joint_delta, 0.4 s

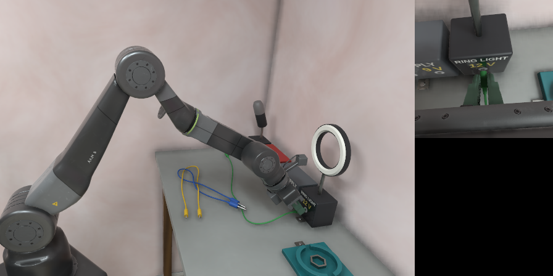R joints 37 44 75 -5 21 6, 576 -479 865, 50 -41 -76, -63 -77 0, 11. Torso joints 325. Base. Camera -183 -654 1373, 77 52 -39, 58 -81 6

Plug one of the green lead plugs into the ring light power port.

R500500501498495501489 B500500500
